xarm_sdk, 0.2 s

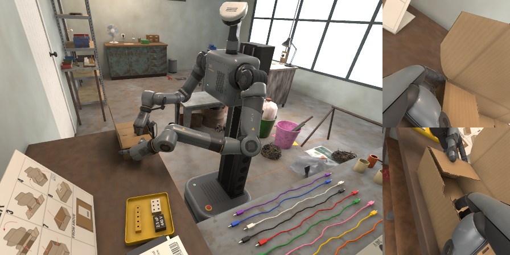R 522 -61 13, -1 0 -100, 71 70 -1, 72, tips 17 -13 122, 29 108 123, 6 44 75, -13 40 67. L 608 98 65, 12 -91 -40, -90 -26 34, 70, tips 18 12 122, 29 -105 123, 6 -44 75, -13 -40 67. Base. Camera 686 892 614, -38 -78 -49, -91 41 4
right.set_servo_cartesian([521.7, -61.5, 13.3, -179.7, -0.4, 134.4])
right.set_gripper_position(639)
right.move_thumb(17.0, -12.7, 121.7)
right.move_index(29.3, 108.0, 122.6)
right.move_middle(5.6, 44.0, 75.0)
right.move_ring(-13.1, 40.1, 67.0)
left.set_servo_cartesian([607.6, 97.6, 65.0, 139.9, -58.4, -38.1])
left.set_gripper_position(623)
left.move_thumb(17.8, 12.4, 121.7)
left.move_index(29.0, -105.2, 123.5)
left.move_middle(5.6, -43.9, 75.1)
left.move_ring(-13.1, -40.3, 66.7)
base.move(0.0, 0.0, 0.0)

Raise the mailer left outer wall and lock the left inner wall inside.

right.set_servo_cartesian([520.9, -61.7, 6.4, -177.9, -0.4, 134.5])
right.set_gripper_position(634)
right.move_thumb(16.7, -12.6, 121.7)
right.move_index(29.3, 110.0, 121.6)
right.move_middle(5.6, 43.8, 75.6)
right.move_ring(-13.0, 40.1, 66.9)
left.set_servo_cartesian([608.1, 97.3, 60.9, 140.3, -58.2, -38.6])
left.set_gripper_position(618)
left.move_thumb(13.0, 13.0, 121.3)
left.move_index(29.1, -102.4, 124.3)
left.move_middle(5.6, -43.6, 75.9)
left.move_ring(-13.0, -40.3, 66.7)
